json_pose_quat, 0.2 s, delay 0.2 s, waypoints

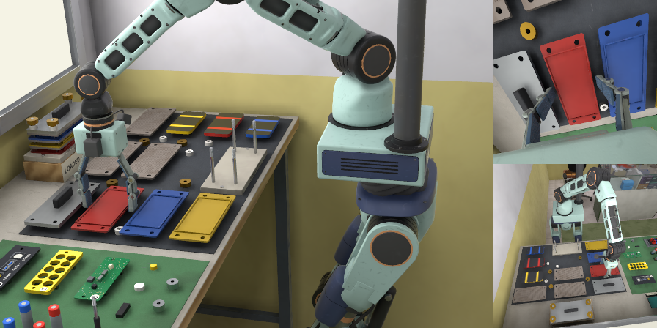R 545 255 30, 0 0 -100, -100 -2 0, 96. Base. Camera -194 1584 776, 27 -87 -41, -96 -28 -5
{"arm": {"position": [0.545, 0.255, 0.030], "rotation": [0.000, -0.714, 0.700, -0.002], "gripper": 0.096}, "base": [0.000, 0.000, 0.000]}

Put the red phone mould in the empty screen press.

{"arm": {"rotation": [0.000, -0.715, 0.699, -0.003], "gripper": 0.076}}
